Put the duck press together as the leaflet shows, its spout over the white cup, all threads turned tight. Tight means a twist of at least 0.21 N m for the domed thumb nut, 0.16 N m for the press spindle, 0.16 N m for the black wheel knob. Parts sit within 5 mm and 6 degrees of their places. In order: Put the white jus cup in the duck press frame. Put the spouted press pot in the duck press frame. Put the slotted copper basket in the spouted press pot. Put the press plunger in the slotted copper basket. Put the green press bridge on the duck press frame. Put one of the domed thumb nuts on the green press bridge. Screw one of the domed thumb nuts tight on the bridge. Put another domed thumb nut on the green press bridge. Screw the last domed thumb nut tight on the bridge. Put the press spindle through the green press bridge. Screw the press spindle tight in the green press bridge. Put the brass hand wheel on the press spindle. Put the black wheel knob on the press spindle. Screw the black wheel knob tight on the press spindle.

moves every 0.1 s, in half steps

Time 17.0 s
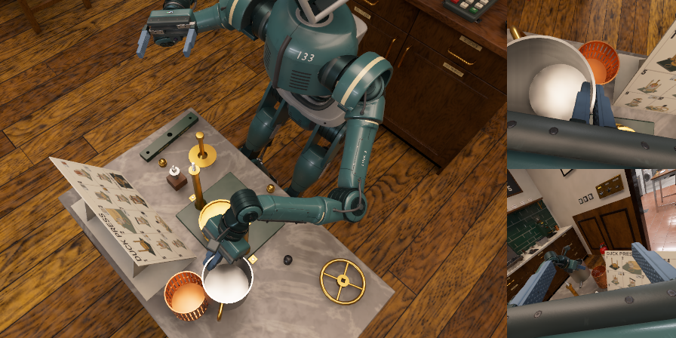C560 R454668428486508401403520515110e437726517 L481741324458583464437502578007e572727358

L455468596495532497500
L462478600495532497500
L473492603495530497500
L482500605495528497500
L491510609495528497500e492526517
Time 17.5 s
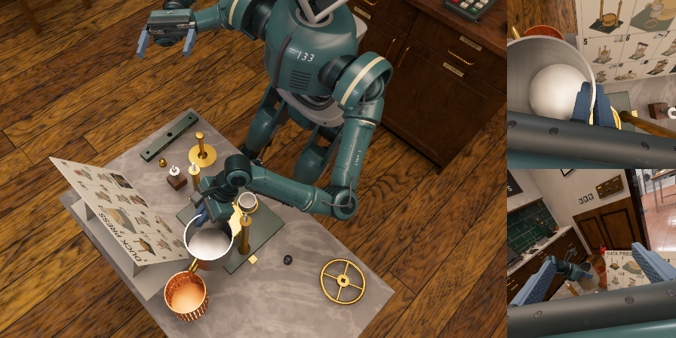C560 R454668428486508401403520515110e437726517 L473739352450584477462503593007e566728360

L499514606496528499500e497528518
L510526601496526499500
L521536596495524497500
L532548582495522497500
L538552566496518499500
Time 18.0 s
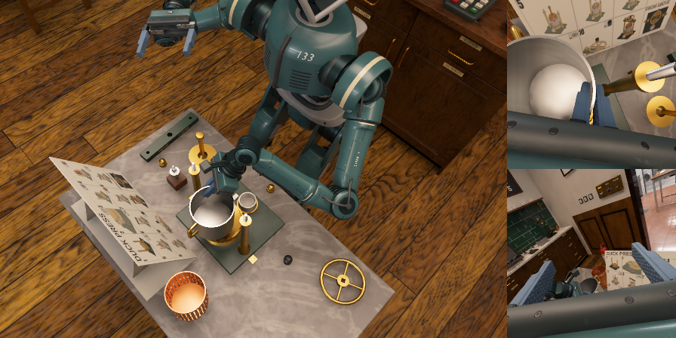C560 R454668428486508401403520515110e437726518 L477749376447584487483504598007e570737365

L536544546496512499500
L529530529495508497500
L516512512
hold
hold
L502492499494500500500
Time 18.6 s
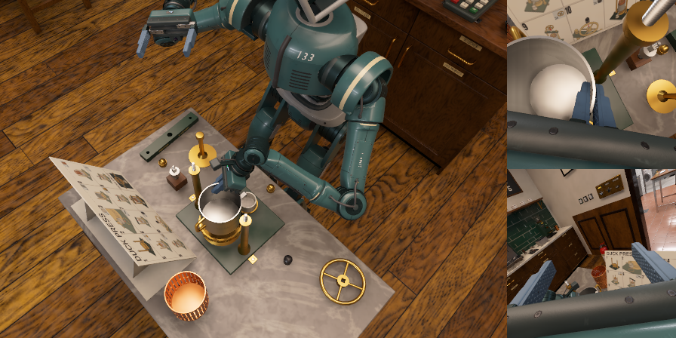C560 R454668428486508401403520515110e437726518 L483757384447584491490504599007e577741366

hold
L502494501494500500500
L502494499
L502496499494500500500
L502506499491500498500
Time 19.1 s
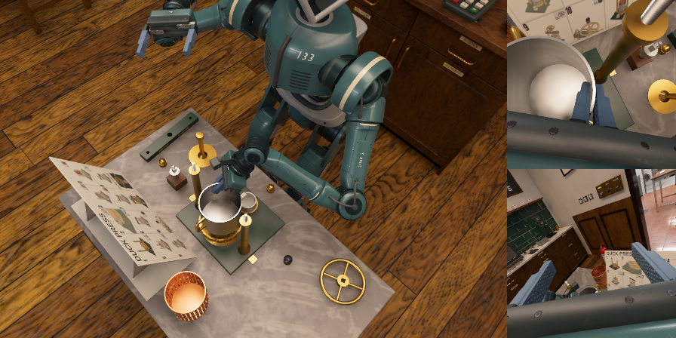C560 R454668428486508401403520515110e437726518 L483757384447584490490506599007e577741366

L502520499491502496500
L502522499
L504518499
L504514499
L502512499
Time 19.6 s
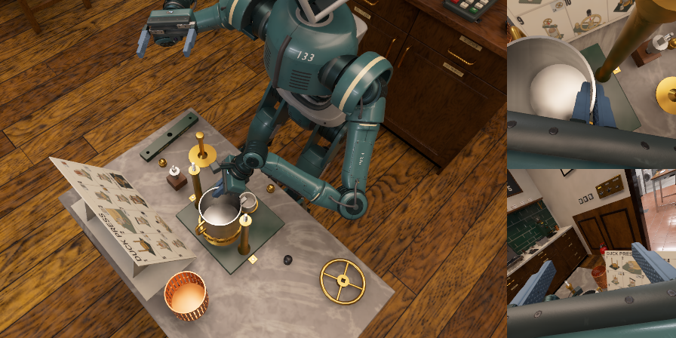C560 R454668428486508401403520515110e437726518 L483764383448584488491508599007e579743368

L502504499
hold
hold
L502494501
hold
L500494500
